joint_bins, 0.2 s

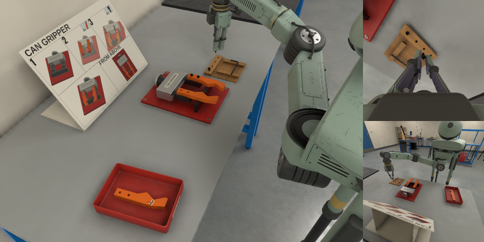R joints 69 104 -81 60 98 -105 -65, 722 -391 91, 0 0 -100, 85 -53 0, 9. Torso joints 591. Base. Camera 185 507 712, 45 -55 -71, -79 -62 -2

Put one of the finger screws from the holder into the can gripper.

128 137 133 137 137 121 97 13 128 128 128 128
